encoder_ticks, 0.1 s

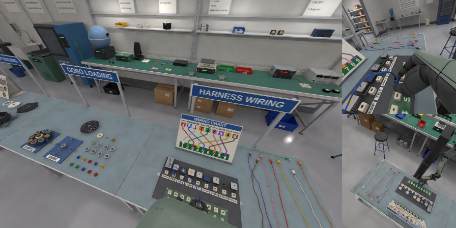R joints 86 -37 122 -49 -54 129, -25 -296 898, 4 -71 -71, -100 -2 -3, 2, tips 19 41 148, 22 71 150, 8 54 76, -13 52 68. Torso joints 753. Base. Head -68 42. Camera 61 -76 1740, 27 -69 -67, -93 -37 0
3021,1624,3433,1486,1432,3512,2,19,41,148,22,71,150,8,54,76,-13,52,68,753,0,0,2048,1269,2527

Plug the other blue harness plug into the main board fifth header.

3028,1628,3402,1477,1456,3533,0,21,54,144,23,58,145,8,54,77,-13,51,68,753,0,0,2048,1270,2527
